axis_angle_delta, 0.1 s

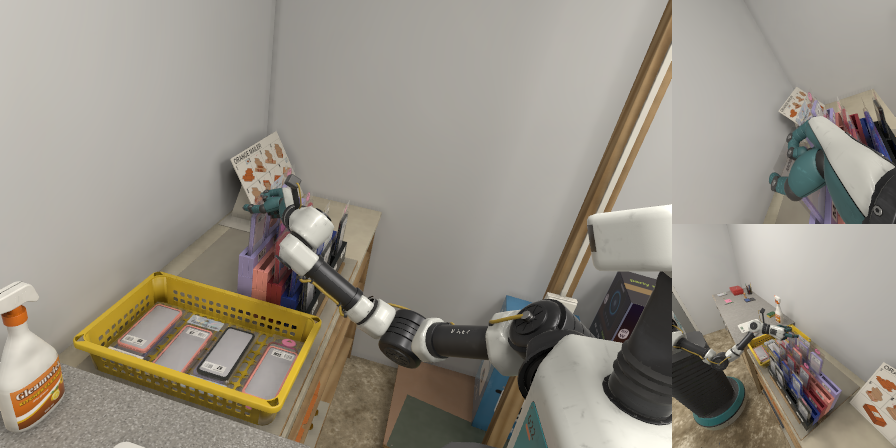R 620 -569 1174, 93 -16 -32, -12 -98 14, 39, tips 15 20 124, 21 42 63, 3 106 125, -10 38 59, -21 38 54. Base. Camera 316 398 1650, 9 -89 -45, -98 -17 13

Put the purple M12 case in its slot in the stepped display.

position: -0.1 0.0 -0.4; gripper: 2.4; thumb: 0.0 0.7 -0.1; index: 0.0 0.0 0.0; middle: 0.1 -0.7 0.1; ring: 0.0 0.0 0.0; little: 0.1 0.0 0.0
base: 0.0 0.0 0.0
